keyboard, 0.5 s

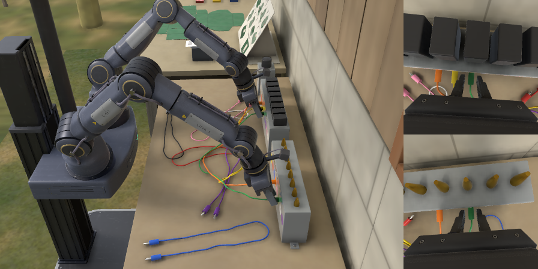R 169 861 860, 39 92 -1, -3 0 -100, 27. L 182 864 1321, 40 92 -1, -3 1 -100, 27. Base. Camera 1741, -3 59 81, 100 4 0

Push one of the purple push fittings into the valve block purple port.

R> a35 r65 s32 e2 j1 L> a30 r44 s46 e10 j1
